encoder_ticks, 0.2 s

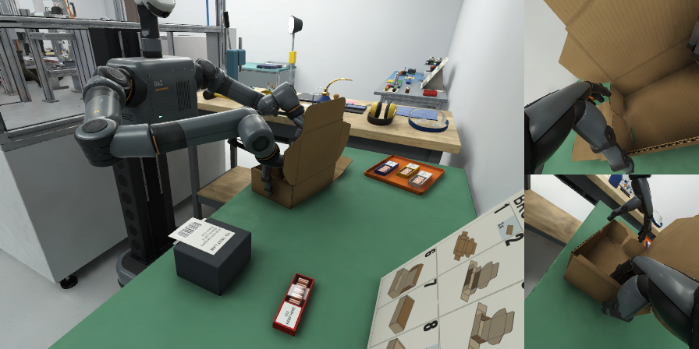R joints 54 54 -48 97 93 -65 -31, 603 -108 861, 1 0 -100, 25 97 0, 30, tips 17 26 123, 26 72 124, 6 72 124, -15 70 121. L joints 43 47 -43 113 31 -83 59, 618 127 896, 6 0 -100, -100 0 -6, 96, tips 17 21 118, 30 -113 119, 6 -115 121, -19 -115 116. Torso joints 560. Base. Camera 910 -783 1275, -42 79 -44, 88 48 3
2666,2661,1506,3148,3108,1310,1691,30,17,26,123,26,72,124,6,72,124,-15,70,121,2538,2577,1559,3338,2397,1101,2720,96,17,21,118,30,-113,119,6,-115,121,-19,-115,116,560,0,0,2048

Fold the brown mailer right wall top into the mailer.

2640,2667,1533,3148,3135,1333,1660,26,17,28,123,26,69,124,6,72,124,-15,69,121,2541,2574,1557,3329,2407,1096,2715,96,17,13,121,30,-108,121,6,-111,122,-18,-112,118,559,0,0,2048
